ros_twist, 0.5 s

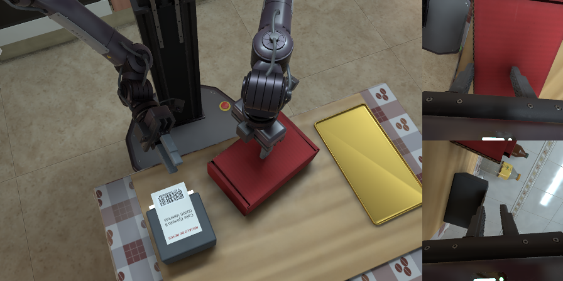R 339 -97 103, 98 17 -1, -7 44 89, 24. L 347 88 104, 3 1 -100, 94 35 4, 59. Base. Camera 625 -102 840, -39 12 -91, 31 95 0

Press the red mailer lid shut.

right_twist: {linear: {x: 0.021, y: -0.047, z: -0.021}, angular: {x: 0.69, y: 0.07, z: -0.18}}
right_gripper: {position: 0.024}
left_twist: {linear: {x: 0.004, y: 0.003, z: 0.025}, angular: {x: -0.03, y: 0.07, z: 0.00}}
left_gripper: {position: 0.049}
cmd_vel: {linear: {x: 0.000, y: 0.000}, angular: {z: 0.000}}
